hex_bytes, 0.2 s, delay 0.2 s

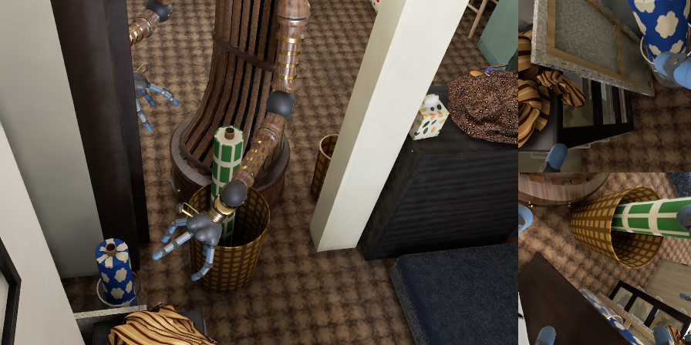R -272 1436 1475, 52 82 -23, 8 -31 -95, 195, tips 0 -110 179, 109 0 179, 0 109 179, -109 0 179. L -100 1502 890, -56 72 -42, -65 -6 76, 147, tips 0 84 179, 141 0 162, 0 -83 179, -141 0 162. Camera 2163, 8 76 64, 99 -10 0

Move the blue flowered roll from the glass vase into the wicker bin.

80080080080080080000080080080080080080080080080080080080096EA1E95C7EF80085A3E780080080081C8007E88008008007EC8007FD
